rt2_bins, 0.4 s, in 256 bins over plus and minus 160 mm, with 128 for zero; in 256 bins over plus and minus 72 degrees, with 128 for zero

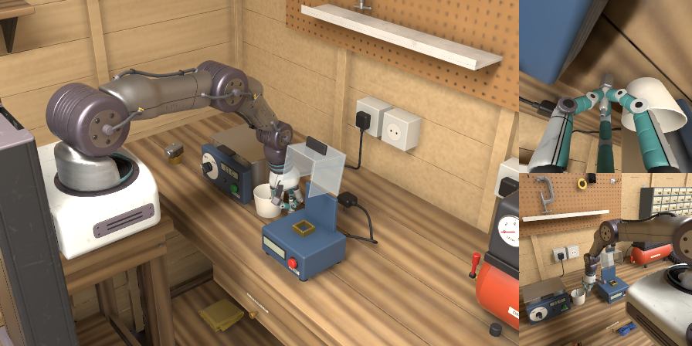R 571 81 52, 26 4 -96, -14 99 0, 6, tips 0 -9 123, 7 4 123, -10 6 123. Camera -270 -896 899, 52 69 -51, 79 -61 -1

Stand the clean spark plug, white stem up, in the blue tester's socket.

0 127 128 132 128 128 128 255 128 128 128 128 128 128 128 128 128
